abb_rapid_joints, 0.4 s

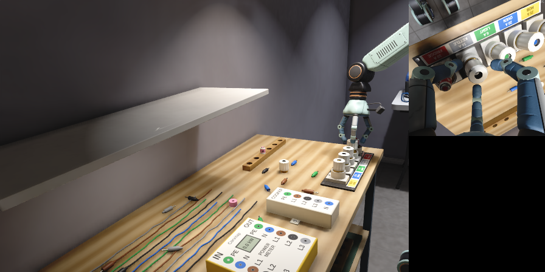R joints 7 -2 120 22 56 -59, 344 33 95, -1 29 -96, 78 60 17, 53, tips 0 -35 147, 29 17 146, -31 18 147. Torso joints 164. Base. Camera 100 1254 514, 59 -75 -30, -80 -60 -9
MoveAbsJ [6.7,-2.1,120.1,22.0,55.8,-59.0], vmax, fine, tool0;
g_MoveTo 53.4;
Set_thumb [0.0,-34.7,146.7];
Set_index [29.3,17.0,146.4];
Set_middle [-30.6,17.9,147.2];
Set_torso [163.7];
Set_base [0.0,0.0,0.0];

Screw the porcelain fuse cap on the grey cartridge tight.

MoveAbsJ [-5.4,-3.4,120.2,-1.2,51.9,-80.8], vmax, fine, tool0;
g_MoveTo 53.0;
Set_thumb [0.0,-34.9,146.7];
Set_index [29.0,16.7,146.5];
Set_middle [-30.3,17.7,147.1];
Set_base [-0.1,0.0,0.0];
